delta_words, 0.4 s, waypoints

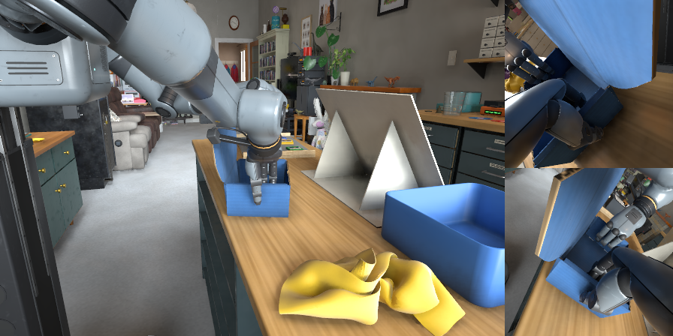R 10 248 649, 1 100 1, 7 -1 100, 3, tips 17 37 123, 24 56 124, 6 56 123, -13 57 120. L 17 269 848, 4 99 13, 28 -13 95, 4, tips 22 -28 124, 24 -52 120, 6 -44 75, -13 -40 67. Base. Camera 1096, 0 27 96, 100 1 0

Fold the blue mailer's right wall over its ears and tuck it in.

R down 5 near 1 cw 1 close 3t505528487i499483492m500493497r500498499 L left 1 down 8 near 1 tipnear 1 cw 1 tipleft 1 close 3t501483496i500506497m500500500r500500500 B500500500
